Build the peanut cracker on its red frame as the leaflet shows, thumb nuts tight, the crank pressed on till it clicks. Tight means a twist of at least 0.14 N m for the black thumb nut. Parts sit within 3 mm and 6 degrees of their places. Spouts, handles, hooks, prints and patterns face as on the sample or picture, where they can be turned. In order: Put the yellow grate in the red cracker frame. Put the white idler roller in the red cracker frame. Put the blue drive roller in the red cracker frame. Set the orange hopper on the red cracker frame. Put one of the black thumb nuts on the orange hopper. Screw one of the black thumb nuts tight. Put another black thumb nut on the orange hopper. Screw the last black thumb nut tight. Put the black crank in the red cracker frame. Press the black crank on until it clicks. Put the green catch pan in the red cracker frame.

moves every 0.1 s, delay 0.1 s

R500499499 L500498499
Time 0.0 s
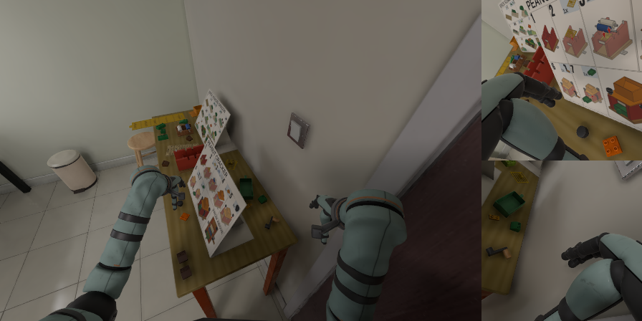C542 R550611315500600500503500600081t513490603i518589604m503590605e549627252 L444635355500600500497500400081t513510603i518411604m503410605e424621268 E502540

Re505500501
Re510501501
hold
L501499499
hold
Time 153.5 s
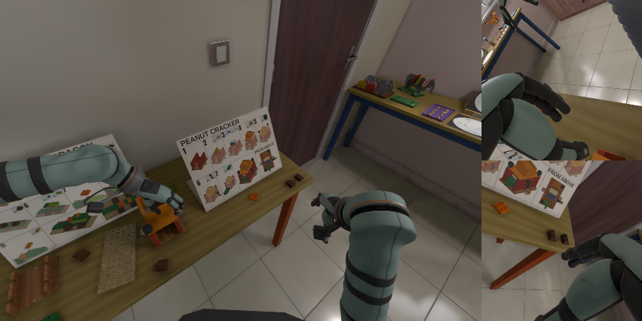C545 R550612308500600497503503600081t513490603i518589604m503590605e559627246 L449615317501600500400501498036t513485605i518437605m503436605e375552271 E502540

B521449520
B522446522
B523443523
B525439524
B526438524
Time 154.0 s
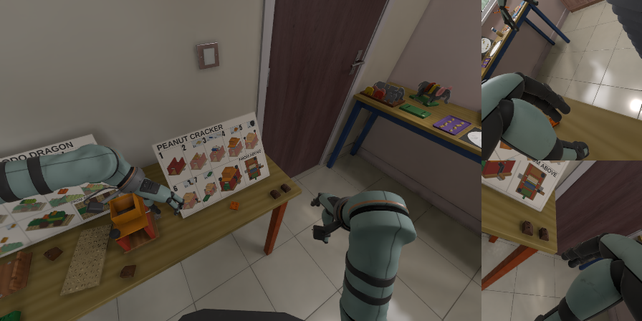C545 R550611308500600497503503600081t513490603i518589604m503590605e556627245 L449615317501600500400501498036t513485605i518437605m503436605e372552271 E502540

B526436525
B526435526
B527433527
B528433527
B528432527
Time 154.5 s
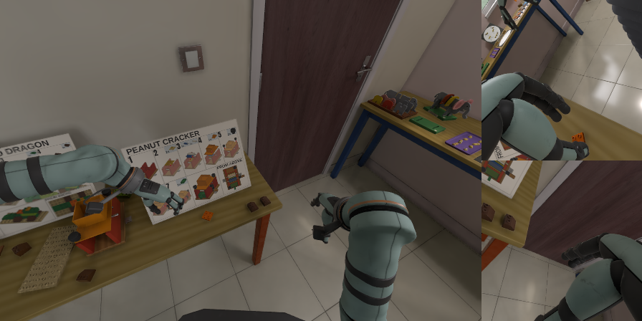C545 R550611308500600497503503600081t513490603i518589604m503590605e558627247 L449615317501600500400501498036t513485605i518437605m503436605e374552271 E502540

B528432527
B528432527
B528433526
B527434526
B526435526
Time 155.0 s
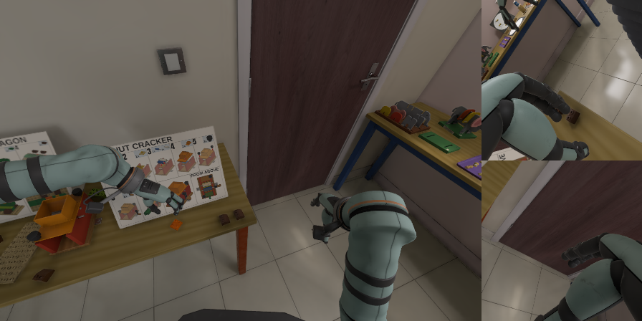C545 R550612308500600497503503600081t513490603i518589604m503590605e554627244 L449615317500600500400500498036t513485605i518437605m503436605e371552271 E502540

B526437525
B525439524
B524441523
B523444522
B522446521
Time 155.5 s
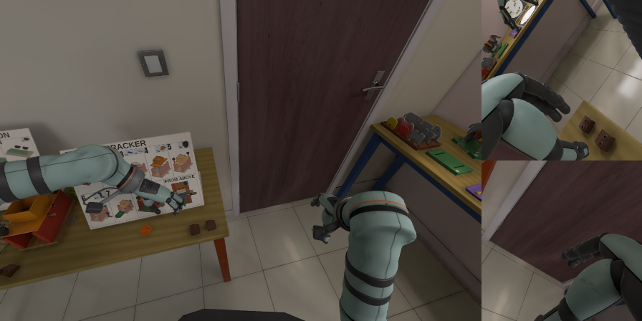C545 R550612308500600497503503600081t513490603i518589604m503590605e555627244 L449615317500600500400500498036t513485605i518437605m503436605e371552271 E502540

B520450520
B519453519
B517457517
L499499499 B516461516
B514465514
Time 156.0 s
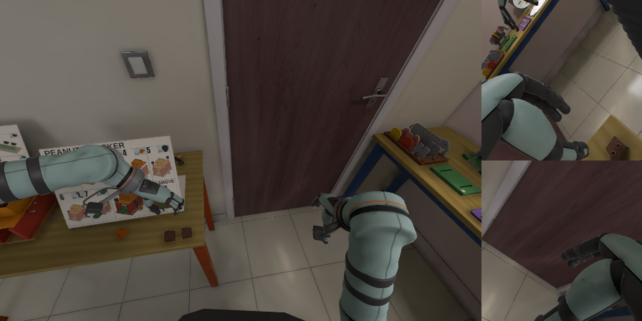C545 R550612308500600497503503600081t513490603i518589604m503590605e555627245 L448615316500600500400500498036t513485605i518437605m503436605e372552270 E502540

B512469512
B510474510
R499498498500500500500 B509478509
B507483507
B505488505
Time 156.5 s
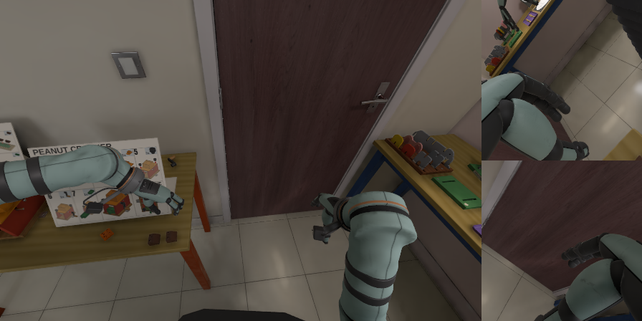C545 R549612308500600497503503600081t513490603i518589604m503590605e557627246 L448615316500600500400500498036t513485605i518437605m503436605e373552270 E502540

B502493503
B501497501
B503496500
B508489501
B513481502
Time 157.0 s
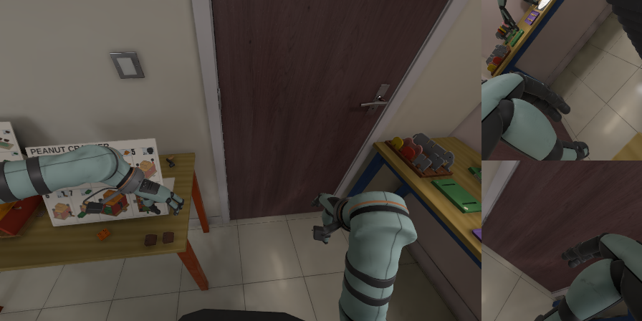C545 R550611309501600497503503600081t513490603i518589604m503590605e560627247 L449615317501600500400501498036t513485605i518437605m503436605e376552272 E502540

L506499502500500501500 B519475503
B524468504
B528462505
B531457506
B534453506
